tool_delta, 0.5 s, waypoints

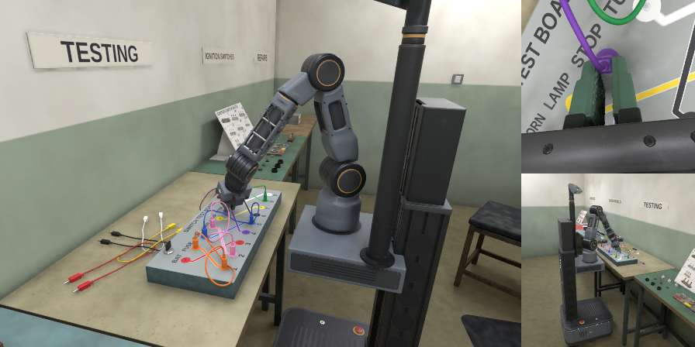R -97 452 948, -27 86 44, 86 1 50, 11. Base. Camera 532, 1 34 94, 100 -2 0

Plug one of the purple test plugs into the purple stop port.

R493500512500500500489 B500500500
